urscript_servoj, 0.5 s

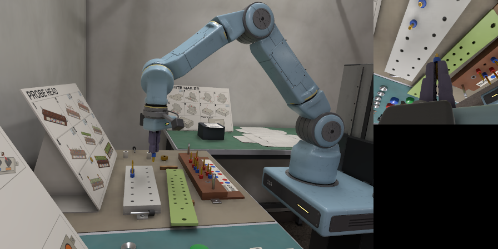R joints 4 37 10 93 -24 59 39, 610 27 111, 1 -1 -100, -71 -71 0, 3. Torso joints 448. Base. Camera 680 713 306, -22 -96 -17, -97 22 7
servoj([0.0641, 0.6491, 0.1762, 1.6148, -0.4245, 1.0309, 0.6828])
rq_move(243)
set_torso([0.448])
set_base([0.000, 0.000, 0.0000])

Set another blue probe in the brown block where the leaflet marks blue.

servoj([0.2012, 0.4140, 0.1762, 2.0191, -0.3379, 0.8303, 0.6240])
rq_move(255)
